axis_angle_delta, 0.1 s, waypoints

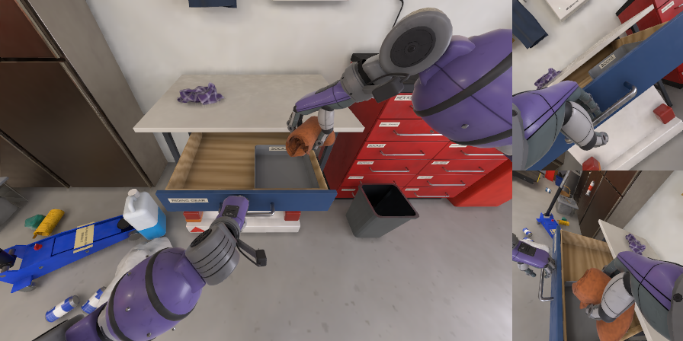R 518 -115 258, 0 0 -100, 57 82 0, 28, tips 16 23 124, 21 65 125, 4 66 125, -13 61 122. L 444 41 35, 29 -3 -96, -95 10 -29, 28, tips 15 -26 124, 21 -69 125, 4 -69 125, -13 -69 121. Base. Head 0 46. Camera 191 0 498, 70 0 -72, 0 -100 0

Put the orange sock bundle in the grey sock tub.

right position: 0.1 0.0 0.0; gripper: 2.5; thumb: 0.0 0.1 0.0; index: 0.0 0.0 0.1; middle: 0.0 0.0 0.0; ring: 0.0 0.0 0.0
left position: -0.4 0.3 4.0; rotation: 0.11 0.66 -0.75 7.1; gripper: 2.7; thumb: 0.0 0.0 0.0; index: 0.0 0.1 0.0; middle: 0.0 0.1 0.1; ring: 0.0 0.0 0.0
base: 0.0 0.0 0.0
head: 0.9 -0.1
